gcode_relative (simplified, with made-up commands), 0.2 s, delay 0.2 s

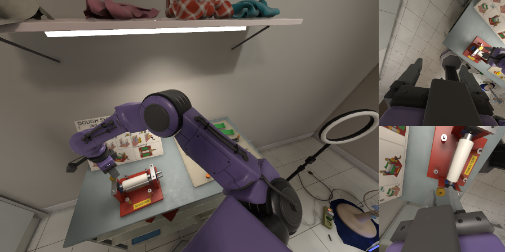R 549 4 186, 0 0 -100, -99 -12 0, 33. L 550 302 475, 0 0 -100, 0 -100 0, 94. Base. Head -42 42. Camera 112 -55 717, 55 -50 -67, -67 -74 0

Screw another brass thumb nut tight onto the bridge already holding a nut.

T1 G91 G1 X-15.8 Y-51.4 Z-2.0 A-0.2 B0.1 C17.8 S33.4
